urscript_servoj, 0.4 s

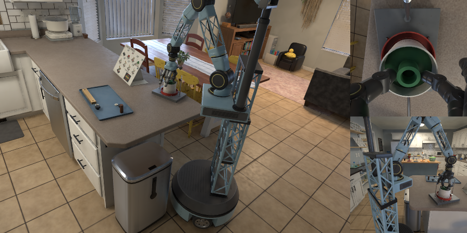R joints 27 23 -15 127 13 31 -112, 446 -319 141, 0 1 -100, 49 87 1, 42, tips 0 -34 176, 30 98 175, 0 32 178, -30 95 175. Torso joints 628. Base. Camera 248 1515 923, 6 -85 -52, -99 -13 10
servoj([0.4638, 0.4040, -0.2691, 2.2178, 0.2231, 0.5477, -1.9616])
rq_move(184)
set_thumb([0.000, -0.034, 0.176])
set_index([0.030, 0.098, 0.175])
set_middle([0.000, 0.032, 0.178])
set_ring([-0.030, 0.095, 0.175])
set_torso([0.628])
set_base([0.000, 0.000, 0.0000])

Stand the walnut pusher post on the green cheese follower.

servoj([0.4115, 0.3496, -0.2840, 2.2082, 0.1874, 0.6079, -1.8913])
rq_move(168)
set_thumb([0.000, -0.039, 0.176])
set_index([0.030, 0.122, 0.159])
set_middle([0.000, 0.036, 0.178])
set_ring([-0.030, 0.123, 0.159])
set_base([0.000, 0.000, -0.0001])
